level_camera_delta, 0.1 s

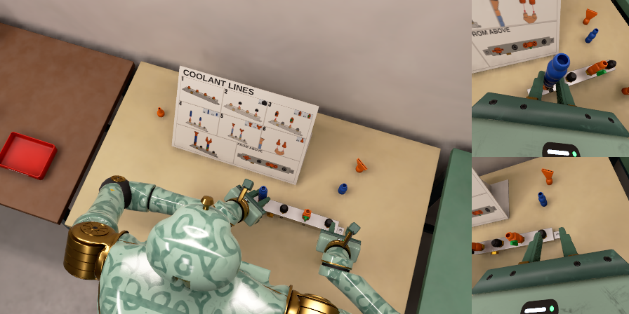R 274 1550 410, 21 72 66, 95 0 -31, 34. L 54 1564 514, 53 68 50, 67 1 -74, 24. Base. Camera 1663, -1 93 38, 100 1 0

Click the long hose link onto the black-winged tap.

R500500500 L499512500500500501477
